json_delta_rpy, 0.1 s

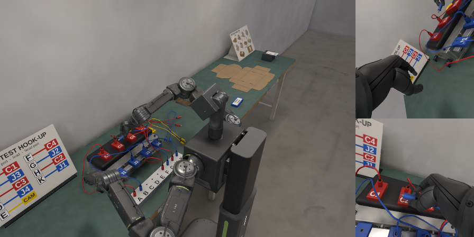R 528 123 236, 9 33 -94, 96 -28 0, 3, tips 12 28 104, 13 49 105, 6 38 53, -9 35 47, -18 35 43. L 380 430 235, 30 12 -95, -92 29 -25, 15, tips 12 -20 104, 13 -58 105, 5 -36 62, -8 -34 56, -18 -33 50. Base. Camera -352 849 1137, 48 -66 -58, -81 -59 1

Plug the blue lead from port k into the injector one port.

{"right": {"position": {"x": 0.1, "y": -9.2, "z": 4.1}, "grip": 0.00}}
